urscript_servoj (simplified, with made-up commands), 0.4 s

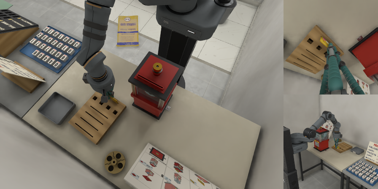R joints 57 -60 54 87 -12 46 86, 571 -107 60, 0 0 -100, -100 8 0, 7. Torso joints 854. Base. Camera 755 191 754, -35 -21 -91, -50 86 -1
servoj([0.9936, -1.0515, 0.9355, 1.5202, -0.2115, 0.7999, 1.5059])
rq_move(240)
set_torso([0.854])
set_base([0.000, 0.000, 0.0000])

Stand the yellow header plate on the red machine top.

servoj([0.9855, -1.0420, 0.8785, 1.5320, -0.2265, 0.8528, 1.4894])
rq_move(255)
